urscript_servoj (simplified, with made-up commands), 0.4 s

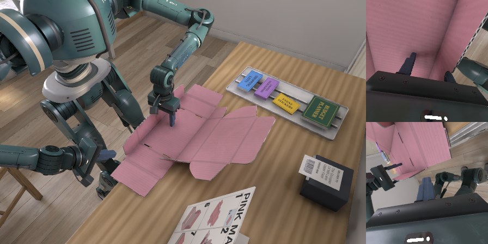R joints 19 87 -61 125 122 -25 11, 299 -215 38, 21 74 -64, -17 -61 -77, 0. L joints 73 20 -98 108 70 -82 0, 353 23 15, 1 0 -100, -100 0 -1, 54. Torso joints 386. Base. Camera 753 -505 744, -34 57 -75, 85 52 0
right: servoj([0.3338, 1.5214, -1.0686, 2.1883, 2.1380, -0.4313, 0.1869])
right: rq_move(255)
left: servoj([1.2709, 0.3555, -1.7116, 1.8769, 1.2224, -1.4314, -0.0065])
left: rq_move(131)
set_torso([0.386])
set_base([0.000, 0.000, 0.0000])

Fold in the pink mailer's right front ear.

right: servoj([0.4617, 1.3313, -1.0631, 2.1535, 1.7881, -0.5771, 0.5508])
left: servoj([1.2559, 0.3513, -1.7150, 1.8425, 1.2450, -1.4214, -0.0366])
set_base([0.000, 0.000, 0.0001])
